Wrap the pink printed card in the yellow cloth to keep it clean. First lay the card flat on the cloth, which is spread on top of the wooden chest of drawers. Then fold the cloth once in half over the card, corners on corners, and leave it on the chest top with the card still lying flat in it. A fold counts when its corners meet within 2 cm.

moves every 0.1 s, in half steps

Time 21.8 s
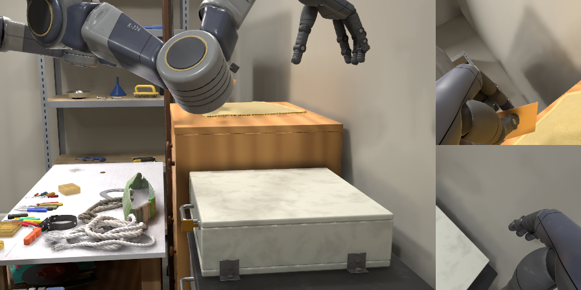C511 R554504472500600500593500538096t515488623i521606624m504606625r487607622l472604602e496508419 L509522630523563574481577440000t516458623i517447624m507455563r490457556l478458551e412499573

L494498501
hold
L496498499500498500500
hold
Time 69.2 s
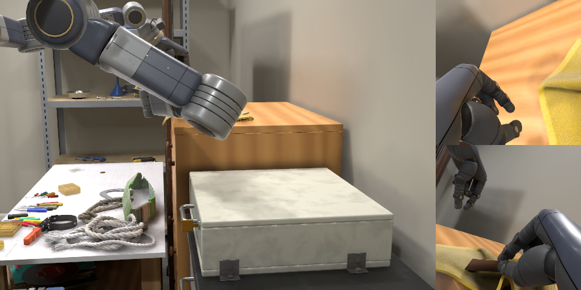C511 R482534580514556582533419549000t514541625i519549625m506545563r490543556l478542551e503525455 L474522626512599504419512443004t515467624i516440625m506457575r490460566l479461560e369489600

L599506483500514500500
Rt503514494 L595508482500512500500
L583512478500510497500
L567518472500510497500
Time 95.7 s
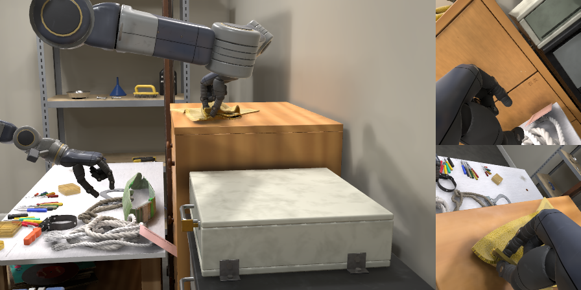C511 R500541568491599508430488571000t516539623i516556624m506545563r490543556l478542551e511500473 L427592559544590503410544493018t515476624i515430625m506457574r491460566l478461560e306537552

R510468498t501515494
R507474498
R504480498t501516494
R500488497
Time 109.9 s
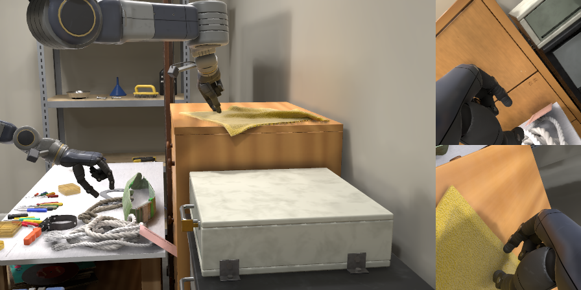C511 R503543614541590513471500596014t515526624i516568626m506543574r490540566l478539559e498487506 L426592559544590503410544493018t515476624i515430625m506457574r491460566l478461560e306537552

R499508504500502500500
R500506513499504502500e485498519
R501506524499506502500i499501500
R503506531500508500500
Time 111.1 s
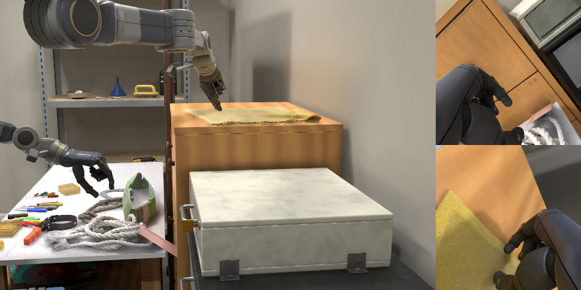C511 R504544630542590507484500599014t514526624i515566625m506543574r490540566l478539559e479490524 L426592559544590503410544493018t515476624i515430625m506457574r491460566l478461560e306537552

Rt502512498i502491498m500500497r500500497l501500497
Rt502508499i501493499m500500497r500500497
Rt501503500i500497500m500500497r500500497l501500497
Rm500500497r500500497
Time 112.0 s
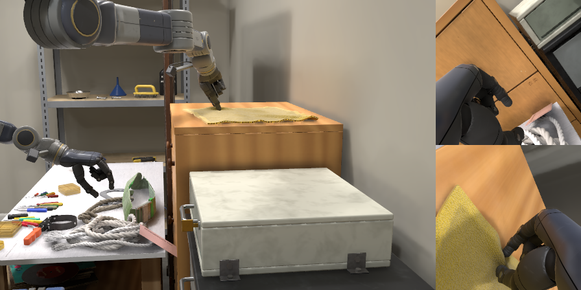C511 R504544630542590507484500599004t514533624i516561624m506543568r490541560l479540554e479490524 L426592559544590503410544493018t515476624i515430625m506457574r491460566l478461560e306537552

R502474491t501495501i499505501m500498504r500500502l501498503
R512466479500504503500t500493500i499506500m500499503r500500502l500499503
R525466461499506507500t500496500i500503500m500500502r500500502
R538466441500510510500m500501501r500500502e558476452
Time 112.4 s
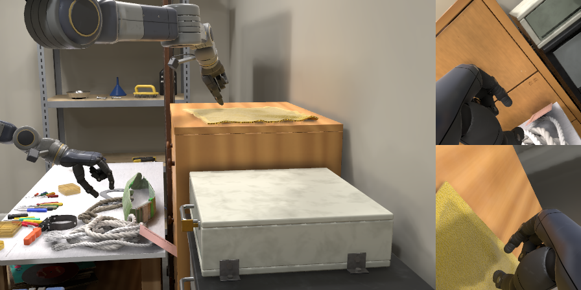C511 R506538626540591505486500599015t515525624i515569625m506542573r490540564l479539559e485486520 L426592559544590503410544493018t515476624i515430625m506457574r491460566l478461560e306537552

R550468427501512511500m500501501r500500502e566472438
R556470419500512513500m500501501l500500501e563476430
R556472419500514513500m500501501e554484428
R555470421501514514500e547486430
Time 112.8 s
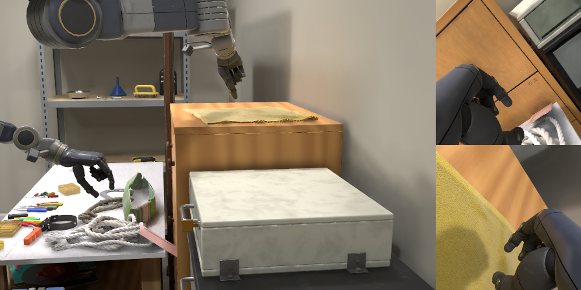C511 R518531610532595502496499600017t515524624i515569625m506543574r490540566l479539560e499480505 L427592559544590503410544494018t515476624i515430625m506457574r491460566l478461560e306537552

R553470419501514514500e541490431
R553472419500512513500e535492433
R556478419501512514500e529492433
R556484419501514514500
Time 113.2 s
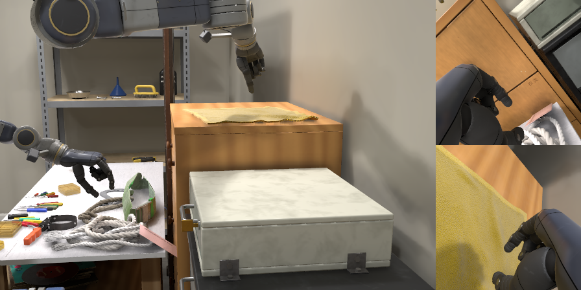C511 R528526595524597501505498600017t515524624i515569625m506543574r490540566l478539560e507478488 L426592559544590503410544493018t515476624i515430625m506457574r491460566l478461560e306537552

R557490418503514513500
R556494419503514513500
R557498418503514513500e514508436
R556498416503512513500e511508442
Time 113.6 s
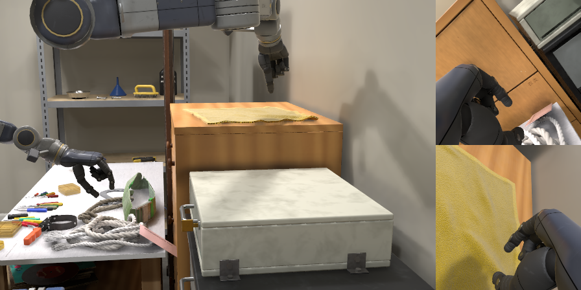C511 R542524574513599501518496598017t515524624i515569625m506543574r490540566l478539560e512479473 L427592559544590503410544493018t515476624i515430625m506457574r491460566l478461560e306537552

R556500416503512513500e507510444
R553500419503514513500
R553498422504514511500
R542498436505510509500
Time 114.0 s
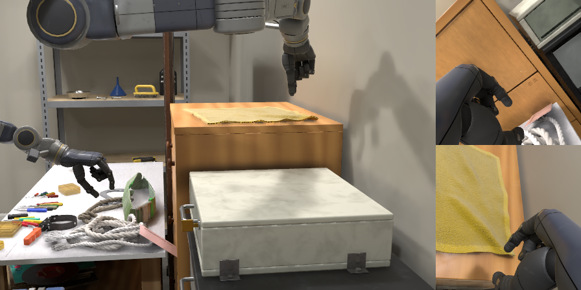C511 R554524557504600503528496596017t515524624i515569625m506543574r490540566l478539560e513482460 L427592559544590503410544494018t515476624i515430625m506457574r491460566l478461560e306538552

R528500456502506507500
R513498477500504503500
hold
hold
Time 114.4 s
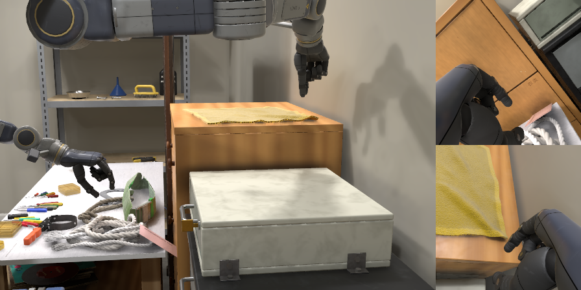C511 R559525551501600505531495595017t515524624i515569625m506543574r490540566l478539560e513484457 L427592559544590503410544494018t515476624i515430625m506457574r491460566l478461560e306538552

hold
hold
hold
L503504500
L509512502i500499500
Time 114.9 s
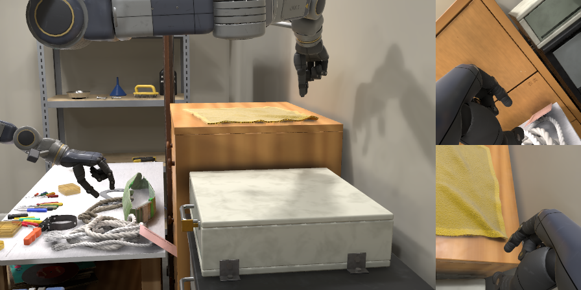C511 R559524551501600505531495595017t515524624i515569625m506543574r490540566l478539560e513484457 L427593559544590503410544494018t515476624i515430625m506457574r491460566l478461560e306538552

L516524506501498498500t501495500i501503500m500500499l501500499
L523532506500496497500t500499500i500501500m500500501l501500500
L526536506500496497500t501497500i500502500m500500499
L528538507t500502500m500500501
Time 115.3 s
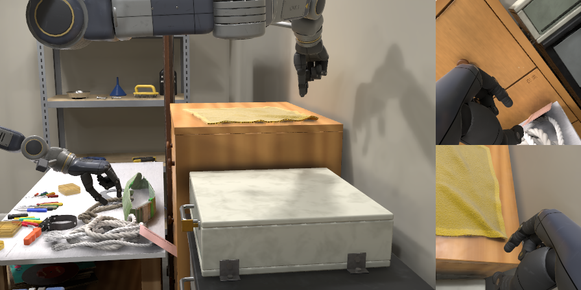C511 R559524551501600505531495595017t515524624i515569625m506543574r490540566l478539560e513484457 L432599560545589504411545492015t515474624i516431625m506457574r491460566l479461559e312542552

L528540507501496498500t500497500i500502500m500500499
L528540507500496497500t500501500i499500500m500500501
L528536507500496497500t500497500i500502500m500499500
L525534507501496498500t500502500i500500501m500500501
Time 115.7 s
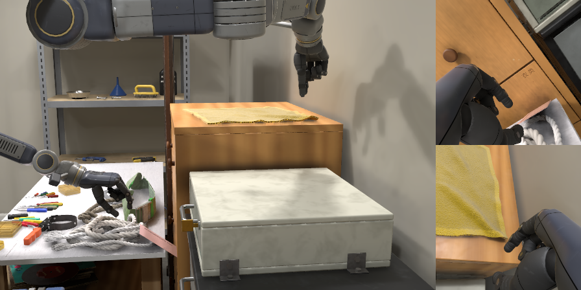C511 R559524551501600505531495595017t515524624i515569625m506543574r490540566l478539560e513484457 L439608562546589505412546489014t515473624i515432625m506457574r491460566l479461559e320547554

L517526504
L510514503501498498500
R497498497 L504506501
hold
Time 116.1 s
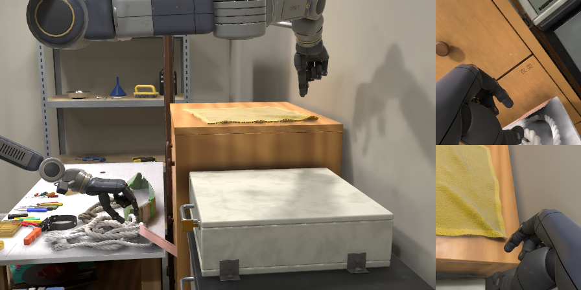C511 R559524551501600505531495595017t515524624i515569625m506543574r490540566l478539560e513484457 L442612563546588506412547488016t515475624i515431626m506457575r491460566l479461559e324549554

hold
hold
L501504496501496498500
L505510494503492500500t500499500i500501499
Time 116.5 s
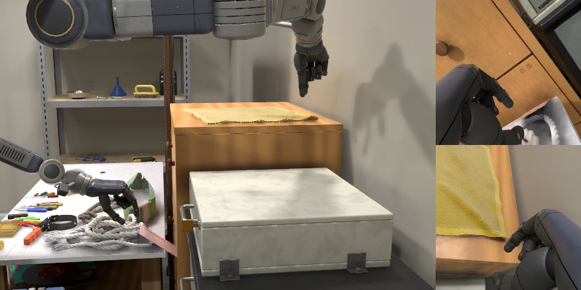C511 R559525551501600505531495595017t515524624i515569625m506543574r490540566l478539560e513484456 L442613563547588507413547487016t515475624i515431626m506457575r491460566l479461559e324550552

L509514489506486499500
L513516487506484499500
L514508493504488498500i499500500
hold
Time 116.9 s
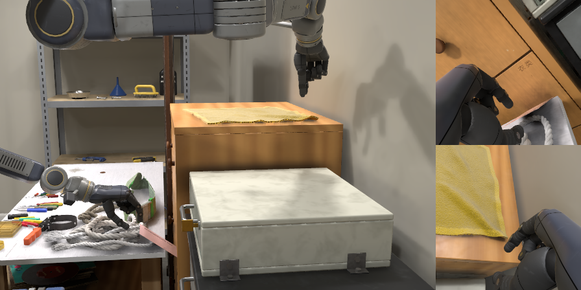C511 R559524550501600505531495595017t515524624i515569625m506543574r490540566l478539560e513484456 L445616561546587515415548480014t515474624i515432625m506457575r491460566l479461559e328556535

hold
Le498496512
hold
Le500498510
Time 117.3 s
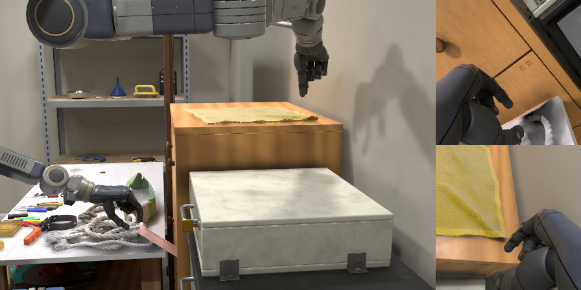C511 R559525551501600505531495595017t515524624i515569625m506543574r490540566l478539560e513484457 L445616562546587515415548480014t515474624i515432625m506457575r491460566l479461559e328556536

Le500498513
Le500498516
Le499496520
Le500494526
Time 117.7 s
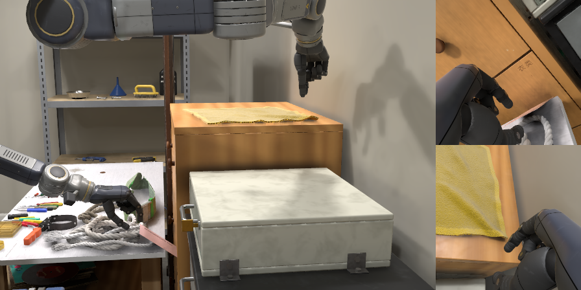C511 R559525551501600505531495595017t515524624i515569625m506543574r490540566l478539560e513484456 L445616561546588515415548480014t515474624i515432625m506457575r491460566l479461559e327555540

Le501492534
Le501490542
Le502486551
Le507482558
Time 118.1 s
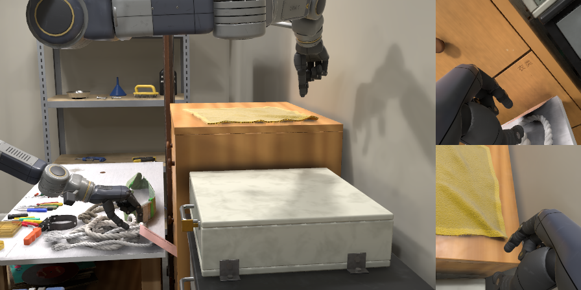C511 R559525551501600505531495595017t515524624i515569625m506543574r490540566l478539560e513484456 L445616562546588515415548480014t515474624i515432625m506457575r491460566l479461559e327553549

Le513480560
Li500501500e516478560
L504504495503494500500t500497500i500503500m500500499e520494529
L512512489506486499500t500500501i500500501
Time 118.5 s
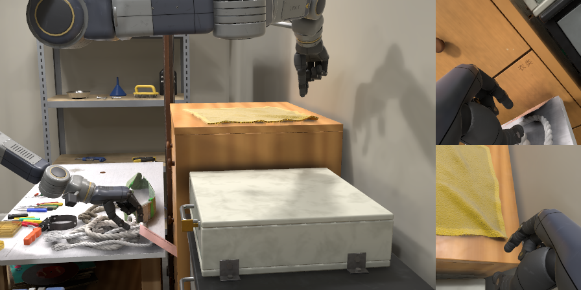C511 R559525551501600504531495595017t515524624i515569625m506543574r490540566l478539560e513484456 L446617561545587518415548478012t515473624i515434625m506457574r491460566l479461559e331549560

L517518486506482499500t500498500i500502500
L517520488508482499500t500501500i500500499
L515518491506486499500i500501500m500500501
L514514496
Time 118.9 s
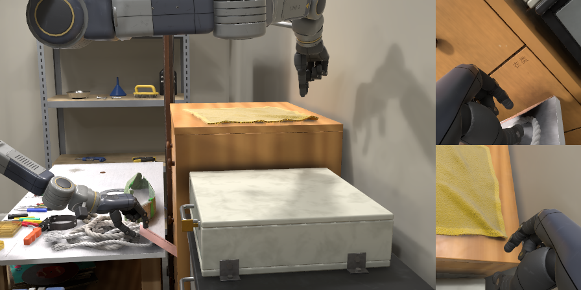C511 R559524550501600505531495595017t515524624i515569625m506543574r490540566l478539560e513484456 L450621559543586526418550471013t515473624i515434625m506457574r491460566l479461559e336555551

L514512501501498498500
L513512503t500499500
L512510502500500500500
L512510502
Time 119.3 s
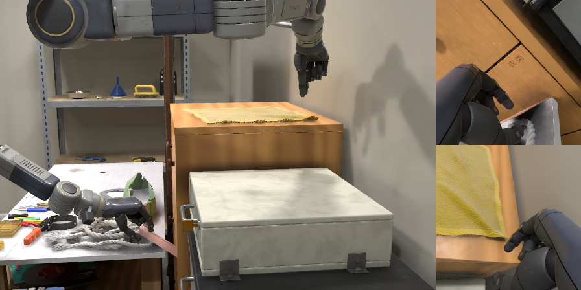C511 R559525551501600505531495595017t515524624i515569625m506543574r490540566l478539560e513484457 L453624560543586527419550470012t515473624i515434626m506457574r491460566l479461559e340557548

L513510500
L509510502
L504506501
L502502501
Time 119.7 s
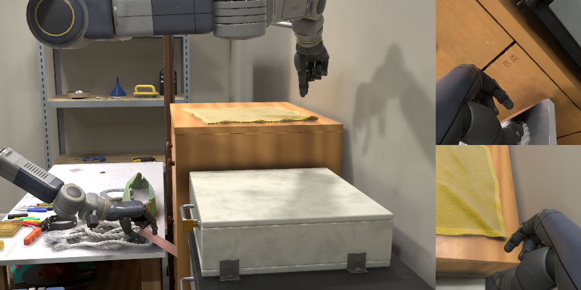C511 R559525550501600505531495595017t515524624i515569625m506543574r490540566l478539560e513484456 L456626560543586527419550470012t515472624i515434626m506457574r491460566l479461559e343558545

hold
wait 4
L496498499
hold
hold
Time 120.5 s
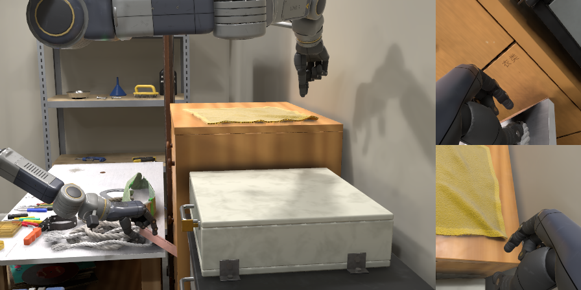C511 R559525551501600505531495595017t515524624i515569625m506543574r490540566l478539560e513484456 L456626560543586527419550470012t515472624i515434626m506457574r491460566l479461559e343558545

Lt500499500i500503500
Lt500495500i501507500
hold
Lt500496500i501507500
Lt500496500i501507500
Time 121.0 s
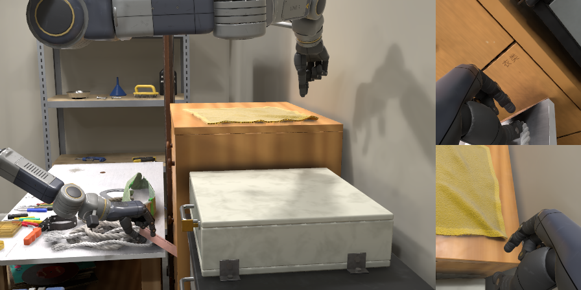C511 R559525551501600505531495595017t515524624i515569625m506543574r490540566l478539560e513484456 L456626560543586527419550470005t515468624i516440626m506457575r491460566l479461559e343558545

Lt500496500i501507500
Lt499496500i500506499
Lt500495500
Lt500499500i500504499
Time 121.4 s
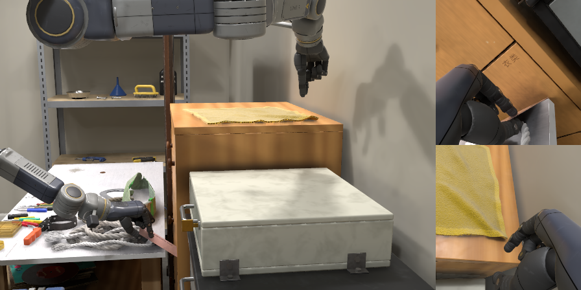C511 R559525551501600505531495595017t515524624i515569625m506543574r490540566l478539560e513484456 L456626560543586527419550470000t515464625i516446626m506457575r491460566l479461559e343558545

Lt501494498i502510497m500500498r499500499l500500499
Lt501490496i503516494m500500497r500500497l500500497
Lt501487495i503517493m500500497r500500497
Lt501489496m500500497r500500497l501500497
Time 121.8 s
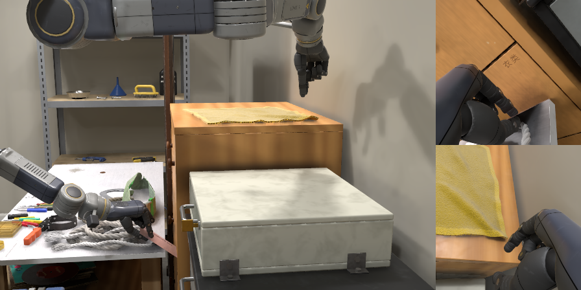C511 R559525551501600505531495595017t515524624i515569625m506543574r490540566l478539560e513484456 L456625560544586527419551470000t516461623i517448626m506457572r490460563l479461557e343558545

Lm500500497r500500497l501499498
Lt501491497m500500497r500500497l501499498
Lm500500497r500500497l500500498
hold
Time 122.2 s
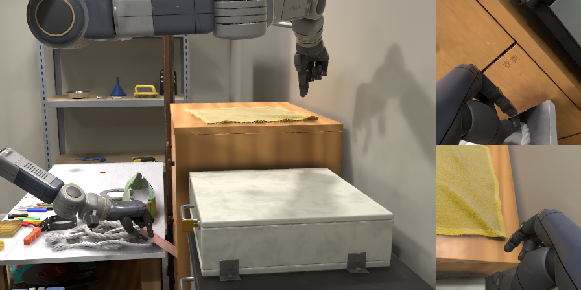C511 R559525550501600505531495595017t515524624i515569625m506543574r490540566l478539560e513484456 L456625560544586527419551471000t515460623i517448626m506457568r491460560l479460554e343558545

Lm500500497r500499497l500500498
L496500499
L493496499m500500497l500499498
L492490501500500500500
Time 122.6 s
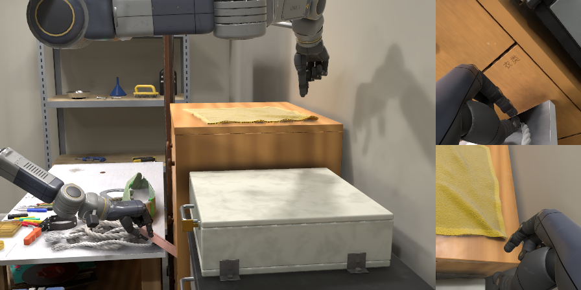C511 R559525551501600505531495595017t515524624i515569625m506543574r490540566l478539560e513484456 L456625560544586527419551471000t515460623i517448626m506457565r491459557l479460552e342558545

L490484500500500497500m500499498r499499499l500499499
L490482500
L490480500500502497500
L491478498498502496500t501490496m500499499r500498499l500499500
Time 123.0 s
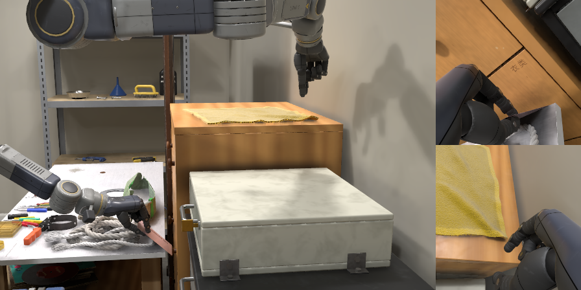C511 R559525551501600505531495595017t515524624i515569625m506543574r490540566l478539560e513484456 L454621560546585527420552471000t515461623i517450625m506456563r490459556l478459551e340557548

L491478498498500496500
L490478500501500496500
L488478498501502496500
L488476498500502497500
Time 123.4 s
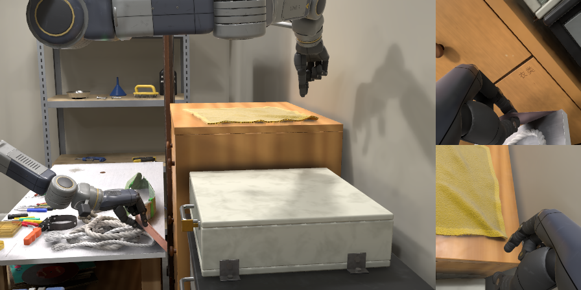C511 R559525551501600505531495595017t515524624i515569625m506543574r490540566l478539560e513484456 L453617560548584526421555471000t515461623i517450625m506455562r490457556l478458551e337555552

L491474498498500496500
L490470502498500496500
L492462504498502496500
L492458506498504496500
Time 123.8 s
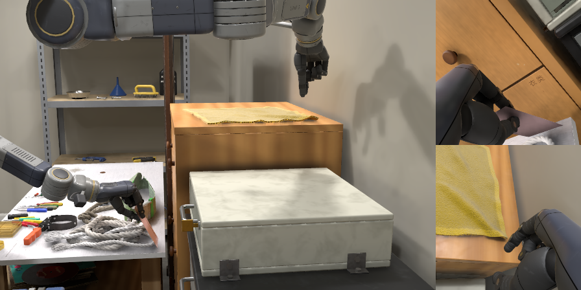C511 R559525551501600505531495595017t515524624i515569625m506543574r490540566l478539560e513484456 L451611560551583525422556471000t515461623i517451625m506455562r490457556l478458551e333552555

L491458505
L492458504498502496500
L493458505498502496500t502489496i502512495
L495468503498502496500
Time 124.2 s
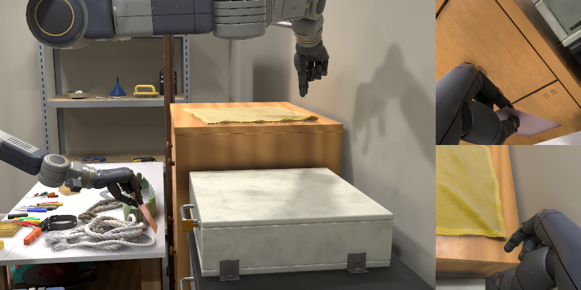C511 R559525551501600505531495595017t515524624i515569625m506543574r490540566l478539560e513484456 L450600561554581523423558472000t515461623i517451625m506455562r490457556l478458551e329549558

L495478503
L496488502
hold
hold
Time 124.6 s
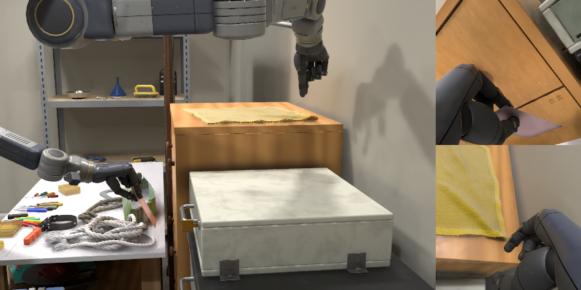C511 R559525551501600505531495595017t515524624i515569625m506543574r490540566l478539560e513484456 L449597562555581522424559472000t515461623i517451625m506455562r490457556l478458551e328548559

hold
hold
L493494502
L489488507
L484478513500502497500
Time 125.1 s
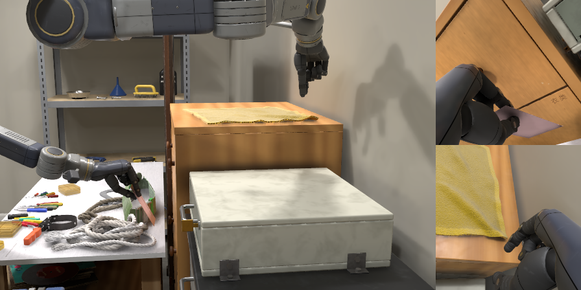C511 R559525551501600505531495595017t515524624i515569625m506543574r490540566l478539560e513484456 L448596563555581522424559472000t515461623i517451625m506455562r490457556l478458551e327547560

L479468519
L472458528500502497500
L468452533
L465448536501502496500
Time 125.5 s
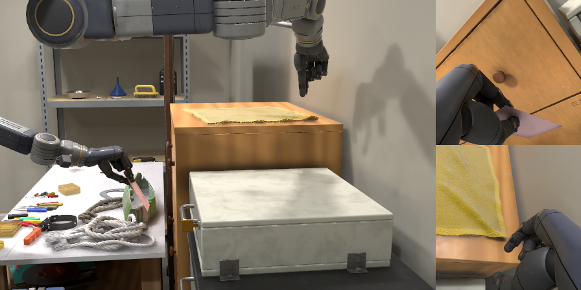C511 R559525551501600505531495595017t515524624i515569625m506543574r490540566l478539560e513484456 L442586569557580521425560473000t515461623i517451625m506455562r490457556l478458551e320541565

L466446535
L472442531501502496500
L478436526501504493500e470464509
L487426523502504491500e474464512
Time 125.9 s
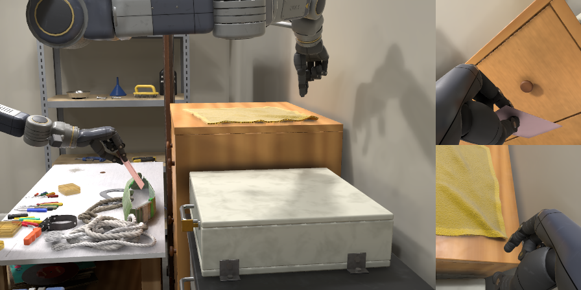C511 R559524551501600505531495595017t515524624i515569625m506543574r490540566l478539560e513484456 L437573576561577520427564476000t515461623i517451625m506455562r490457556l478458551e312532568

L493416518502504491500e482460522
L500410513502506491500e489456530
L504406511503506490500
L505406509505504488500
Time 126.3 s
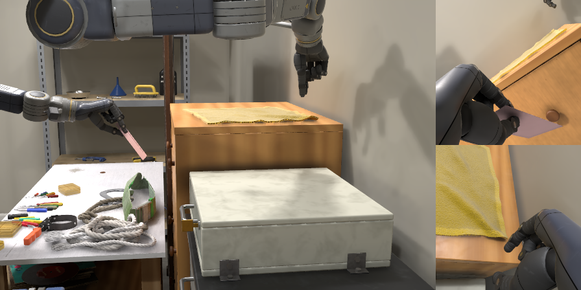C511 R559525551501600505531495595017t515524624i515569625m506543574r490540566l478539560e513484456 L438552579567572519431569480000t515461623i517451625m506455562r490457556l478458551e309521574

L504406511505504488500
L504406511503506490500
L504406511503506490500
L508410509502504488500
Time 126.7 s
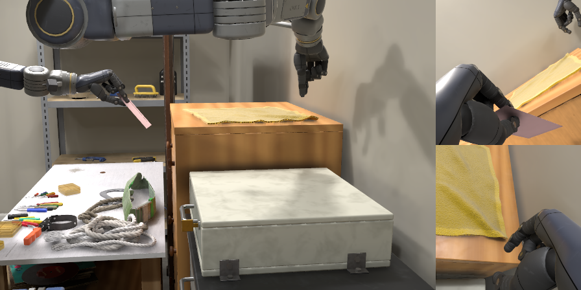C511 R559524551501600505531495595017t515524624i515569625m506543574r490540566l478539560e513484456 L439534582572567518435574484000t515461623i517451625m506455562r490457556l478458551e308508581

L515416507502504488500t503489496e511462522
L529434503502504491500e530466533
L544452497504502493500e551468545
L563470492502498494500e579476555
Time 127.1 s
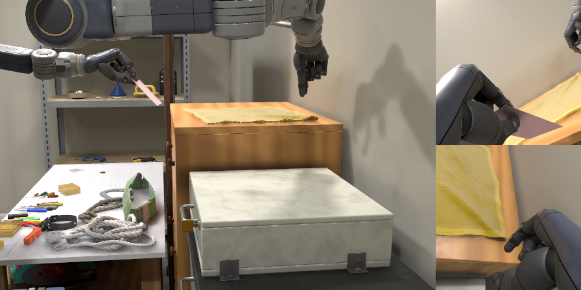C511 R559524551501600505531495595017t515524624i515569625m506543574r490540566l478539560e513484456 L447518582577562517440579487000t515461623i517451625m506455562r490457556l478458551e315499588

L576486490
L583496488
L584496486500498497500
L582496485
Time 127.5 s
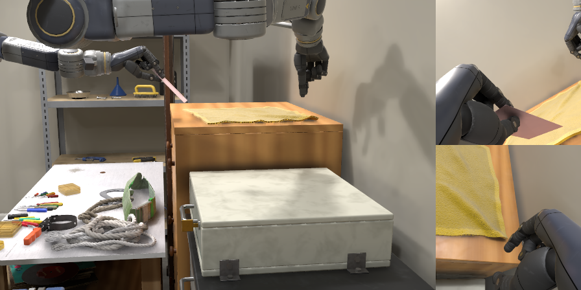C511 R559525551501600504531495595017t515524624i515569625m506543574r490540566l478539560e513484456 L464517580577561518441579486000t515461623i517451625m506455562r490457556l478458551e337495599

L582496485501496498500
L583496488
L584498486501498498500
L584496486
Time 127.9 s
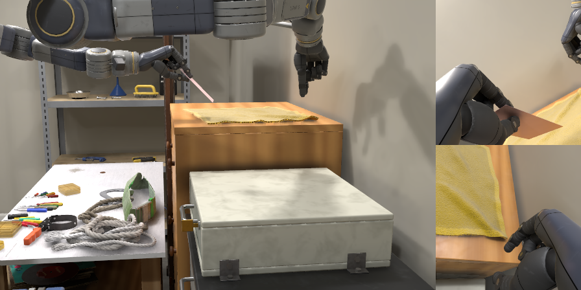C511 R559525551501600505531495595017t515524624i515569625m506543574r490540566l478539560e513484456 L486517577577560520442580485000t515461623i517451625m506455562r490457556l478458551e360494601

L581496486500498497500
L581496486
L581496486501498498500
L579498489501498498500
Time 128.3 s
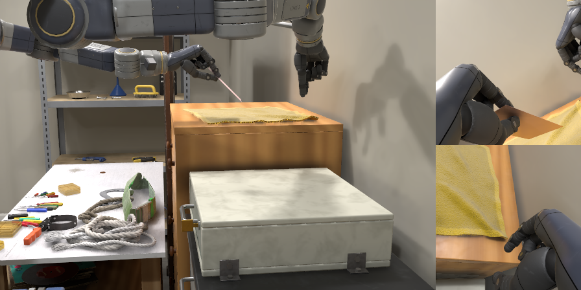C511 R559525551501600505531495595017t515524624i515569625m506543574r490540566l478539560e513484456 L505516574578560521442580485000t515461623i517451625m506455562r490457556l478458551e379495597

L574502491501498498500
L565508496
L557514500501498498500
L547520505
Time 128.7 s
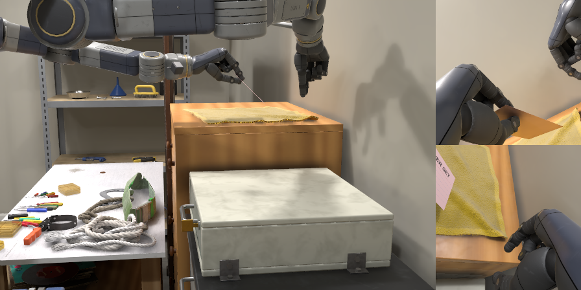C511 R559525550501600505531495595017t515524624i515569625m506543574r490540566l478539560e513484456 L519518574578559522443581484000t515461623i517451625m506455562r490457556l478458551e392497590

L539524509
L531524510
L523520506
L515512504
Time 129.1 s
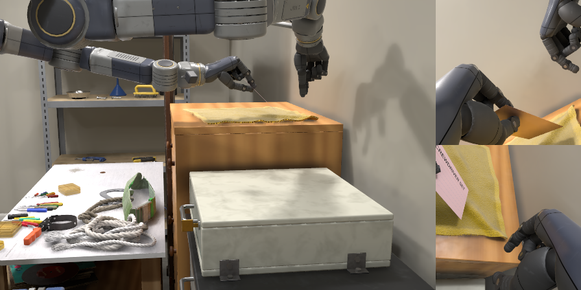C511 R559525551501600505531495595017t515524624i515569625m506543574r490540566l478539560e513484456 L527524576578559522443581484000t515461623i517451625m506455562r490457556l478458551e398502586

L507506504
L502502501
hold
hold
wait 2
